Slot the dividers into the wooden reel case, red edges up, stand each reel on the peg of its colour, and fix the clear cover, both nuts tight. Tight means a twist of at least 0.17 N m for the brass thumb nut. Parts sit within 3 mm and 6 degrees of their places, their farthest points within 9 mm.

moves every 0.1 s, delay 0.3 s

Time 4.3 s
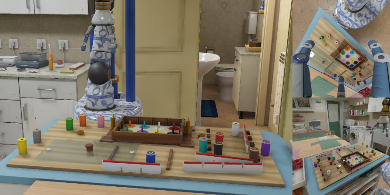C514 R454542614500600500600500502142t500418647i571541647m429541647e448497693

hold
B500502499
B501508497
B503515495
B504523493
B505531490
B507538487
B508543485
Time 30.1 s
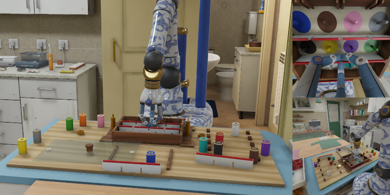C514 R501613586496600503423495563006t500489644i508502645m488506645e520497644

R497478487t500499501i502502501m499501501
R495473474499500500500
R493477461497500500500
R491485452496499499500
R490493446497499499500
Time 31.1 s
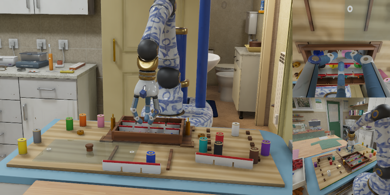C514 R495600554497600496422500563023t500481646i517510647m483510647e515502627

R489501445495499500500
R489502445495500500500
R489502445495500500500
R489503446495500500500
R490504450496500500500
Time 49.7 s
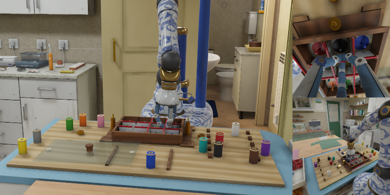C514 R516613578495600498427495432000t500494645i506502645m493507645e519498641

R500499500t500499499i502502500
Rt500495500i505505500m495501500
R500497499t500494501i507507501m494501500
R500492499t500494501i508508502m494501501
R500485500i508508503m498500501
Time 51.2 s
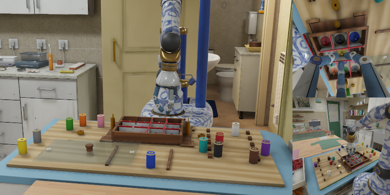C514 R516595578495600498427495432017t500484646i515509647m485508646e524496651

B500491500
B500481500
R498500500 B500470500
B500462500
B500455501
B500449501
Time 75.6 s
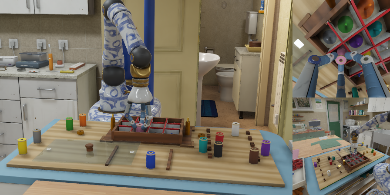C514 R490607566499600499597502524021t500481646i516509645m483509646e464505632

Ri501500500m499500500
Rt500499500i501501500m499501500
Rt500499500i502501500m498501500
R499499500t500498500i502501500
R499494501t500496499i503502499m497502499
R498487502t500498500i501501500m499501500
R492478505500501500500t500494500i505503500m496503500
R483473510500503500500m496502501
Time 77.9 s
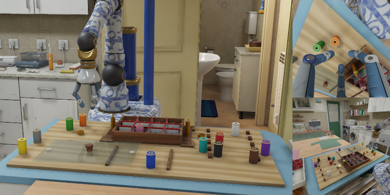C514 R438597600501600500600499496041t500471646i525515647m475514646e459496668

R498505501501501500500
hold
R500500499500500500500
hold
R500500500
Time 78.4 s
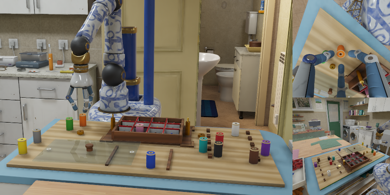C514 R432602605500600500600500493041t500471646i525515647m475514646e458496667

hold
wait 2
R500505500
R500512499
R500516499
R500515499t500502500i497498500m502499500
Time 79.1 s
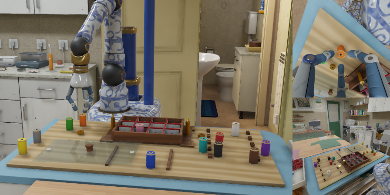C514 R432602604500600500600500493041t500471646i525515647m475514646e458496667

R500511499t500508500i492495500m507496500
R500506499t500511500i489494500m510494500
R500502500t500502500i497498499m502499500
Rt500506498i491494496m509495497
Rt500504499i494496498m505497498
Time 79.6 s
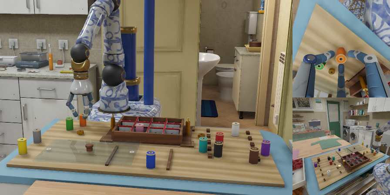C514 R432609604500600500600500493037t500474646i523513647m477513647e456496663

Rt500510496i487493494m513493494
Rt500515493i480490489m519489489
Rt500516492i479489488m520488488
R500499500t500515493
R500494500
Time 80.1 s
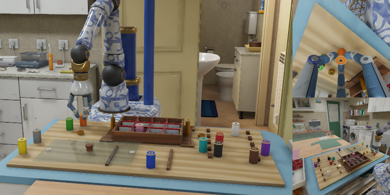C514 R432610604500600500600500493022t500480646i516509646m483510646e456496662

R502487499i481490489
R510477499
R520470498
R534471496
R545479495
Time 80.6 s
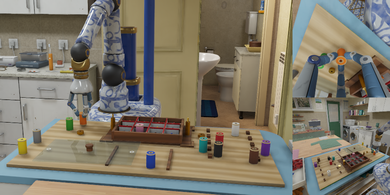C514 R432607604500600500600500493021t500481646i515508646m483509646e457496664

R551488494500500500500
R553494494
R554498493
R554500494
R549504495
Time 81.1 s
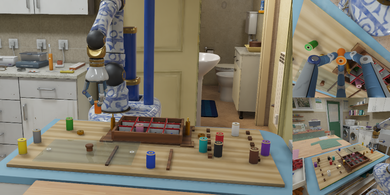C514 R450595602499600500600501493021t500481646i515508646m483509646e462496674

R542507495
R529510496i480491489m520489489
R517511498
R507509500
R502506500
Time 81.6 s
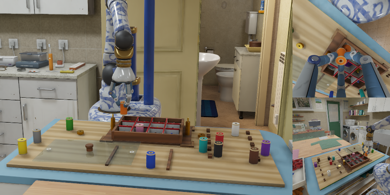C514 R476596598499600500600501493021t500481646i515508646m483509646e463496670

hold
hold
hold
hold
hold
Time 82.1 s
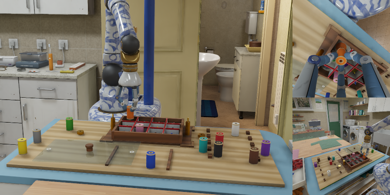C514 R481599598500600500600500493021t500481646i515509646m483510646e462496666

R500501501498500501500
R499504501497500501500
R499506502
R499507501498500500500
R500509501
R500510501
R500512500m521490489
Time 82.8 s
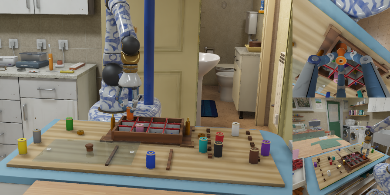C514 R480601598499600497600501493021t500481646i515509646m483510646e463496667

R500511500
R500508500
R500504500
hold
hold
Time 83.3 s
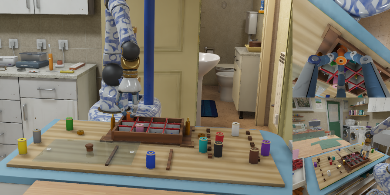C514 R480607598499600496600501493021t500482645i515509646m483510646e462496664

hold
R500501500t500507497i489495495m511494495
Rt500499500i499500500m501500500
Ri501500500m499500500
Rt500499500i501501500m499501500
Rt500499500i501501500m499501500
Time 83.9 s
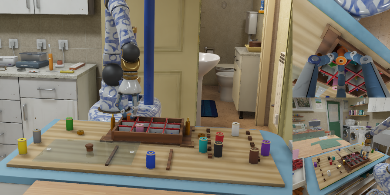C514 R480608598499600496600501493021t500482645i516509646m483510646e462496663

R499499500t500498500i502501500m498501500
R499494500t500496499i503502499m497502499
R497488499t500498499i501501499m499501499
R489480498500502500500t500495500i506504500m496503500
R479475497501504500500t500495501
R465479496501505500500i505503501
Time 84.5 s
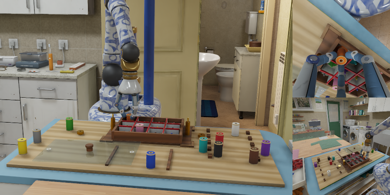C514 R480607598499600496600501493029t500478646i519511646m480512646e462496664

R454488494501507500500m498501500
R448495493501508500500
R446499493501508500500m499500500
R446500494501508500500
R446501494501508500500
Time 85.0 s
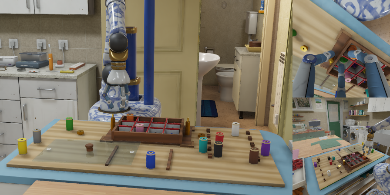C514 R464597596499600497599500484040t500472646i524514647m476515646e461496670

R446502494501508501500
R447504493501508501500
R453506494501507501500
R461508495501506501500
R473508497500504501500
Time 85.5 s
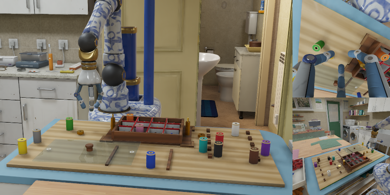C514 R438597594500600499596499471041t500472646i525514647m475514646e458496663

R484508498
R493506499500501500500
R498504499
hold
hold
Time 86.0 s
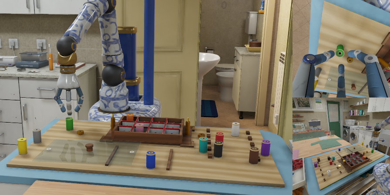C514 R421601592500600500593500463041t500472646i525514647m475514646e452498655

R500500500
hold
hold
R500506500
R500512500
R500515499
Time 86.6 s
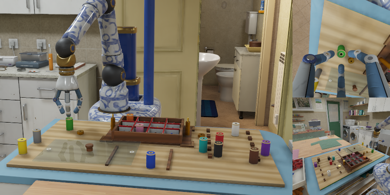C514 R420602592500600500593500462041t500472646i525514647m475514646e452498654

R500515499t500502500i498498500m502499500
R500511500t500507500i493496500m507496500
R500506500t500511500i490494500m510494500
R500502500t500504500i498499499m502498500
Rt500504498i493496497m506496497
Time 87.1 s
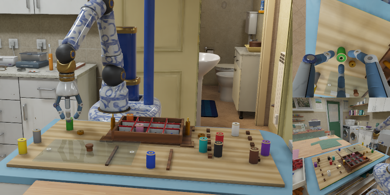C514 R420608591500600500593500463039t500473646i524514647m476514646e450499651

Rt500509495i486492492m513493493
Rt500515493i479488489m520489489
Ri481489490
Rm517491491
R500499500
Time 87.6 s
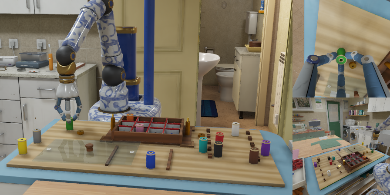C514 R420609591500600500593500463022t500481645i516509645m483509645e450499650

R500494500
R501486500
R506474499
R512465498
R522462497
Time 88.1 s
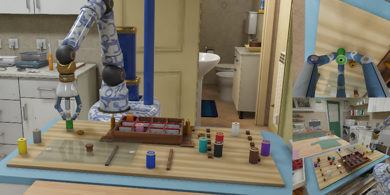C514 R420607591500600500593500462022t500481645i516509646m484509645e451498651

R532464496
R542472494500500500500
R548481493
R551490493
R552496493
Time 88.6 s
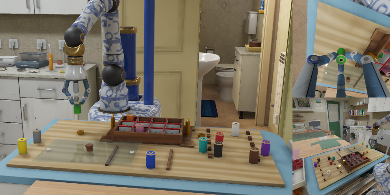C514 R431590590500600500593500462022t500481645i516509646m484509645e456497660

R553499493
R553501493
R551505493
R547511493
R537519495
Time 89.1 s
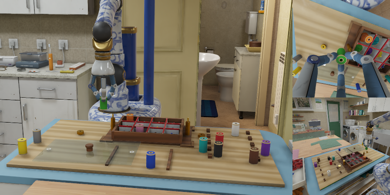C514 R458586586499600500593501462022t500481645i516509646m484509645e460496663

R525525497i481488489
R513524499
R505519500
R501511500
R499505500
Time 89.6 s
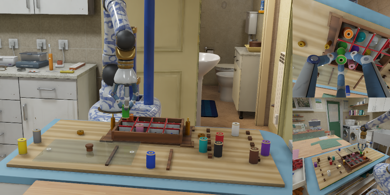C514 R478596583499600500593501462022t500481645i516509646m484509645e461497654

R499502500
hold
hold
hold
hold
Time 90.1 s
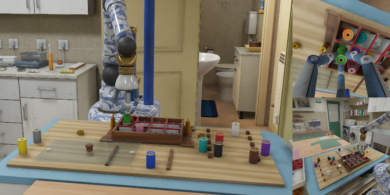C514 R478600583500600500593500463022t500481645i516509646m484509645e461498652

R500502500501500500500
R501506499502500501500
R501509499
R500510500
R499512501e496502492
R499515500
R500512500
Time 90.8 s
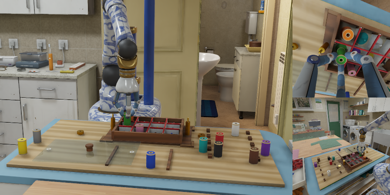C514 R478602583499600502593501463022t500481645i516509646m484509645e461498650

R501506500
R500502500
hold
hold
hold
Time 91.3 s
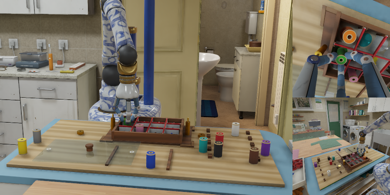C514 R478608583499600502593502463022t500481645i516509646m484509645e460499646

Rt500507497i490494495m508495496
R500501500t500500501i499500500m501500500
Rt500499500i501500500m499501500
Rt500499500i501501500m499501500
Rt500498499i502501500m499501500
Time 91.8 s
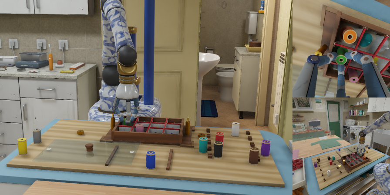C514 R478608583499600501593501463022t500480645i517509646m483509645e460499646

R500499501m498501500
R500493501t500498500
R499486500t500499500i502501500
R495477498t500498501i503502501m498501501
R488472496t500496501i504503500m496503501
R474476491t500495501i505503500m495503501
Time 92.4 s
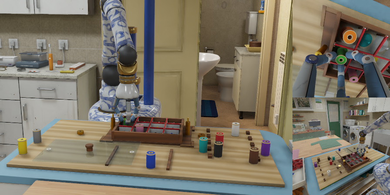C514 R478606583499600502593501463029t500477645i519511646m480511645e460499648

R460485487
R450493484500500500500m498502500
R446498483t500499500m499501500
R445500483
R445500483
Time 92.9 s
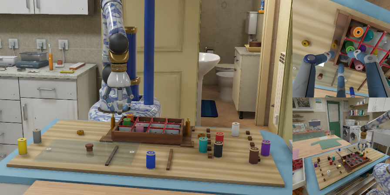C514 R468596580499600501593501462039t500472646i524514646m476513646e458498651

R446500483499500500500
R446500483
R446501483
R446502483
R446503483
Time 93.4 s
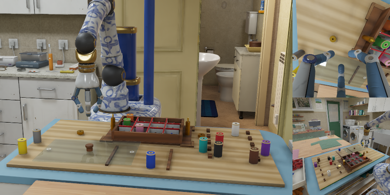C514 R439595571500600501593500463041t500472646i525514646m475514646e451500644

R447505484
R451508485
R458510486498500501500
R470511490
R482511494
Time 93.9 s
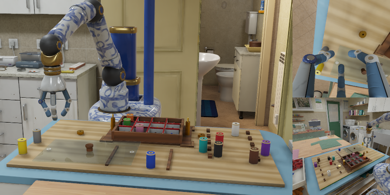C514 R411596563500600501593500463041t500472646i525514646m475514646e439507633

R492508497
R498505499500501500500
hold
R501500500500500500500
hold
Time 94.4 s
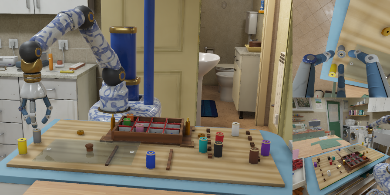C514 R397602558500600500593500463041t500471646i525514646m475514646e432513627

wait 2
R501505499
R501511498
R501515498
R500515499t500502500i498499500m502499500
R500510500t500508500i494496500m507496500
